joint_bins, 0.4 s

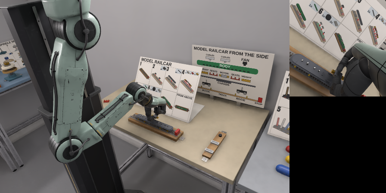R joints -79 -28 137 7 -71 -10, 96 305 64, 0 3 -100, 1 100 3, 5, tips 23 38 129, 25 70 131, 8 54 76, -13 52 67. Torso joints 728. Base. Camera 684 -371 723, -60 62 -51, 76 64 -12

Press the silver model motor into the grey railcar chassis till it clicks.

114 123 126 116 137 144 0 128 128 128 128 128 128 128 128 128 128 128 128 128 128 128 128
